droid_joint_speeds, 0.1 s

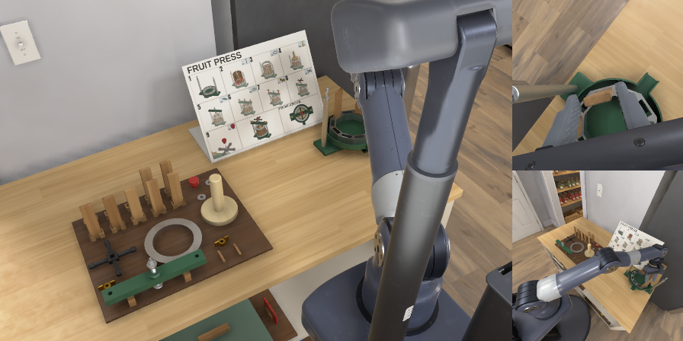R joints 26 77 17 -24 90 -79, 619 -378 157, -24 -34 -91, -81 59 -1, 43. Torso joints 546. Base. Camera -329 491 1041, 66 -32 -68, -47 -88 -4

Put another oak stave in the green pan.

[-0.08, -0.28, 0.33, 0.11, -0.10, -0.07, 0.61, -0.001, 0.000, 0.000, 0.00]
